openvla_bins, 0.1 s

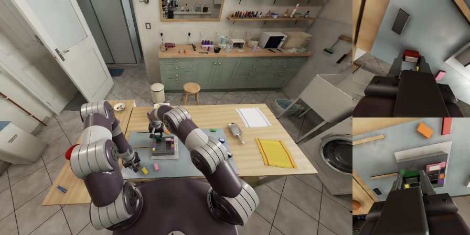R -132 131 854, -1 65 76, 100 -2 3, 44. L -275 321 792, 0 65 76, 88 -35 30, 44. Base. Camera 858, 0 -65 -76

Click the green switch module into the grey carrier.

128 129 129 128 128 127 89 128 128 128 128 128 128 89 128 128 128
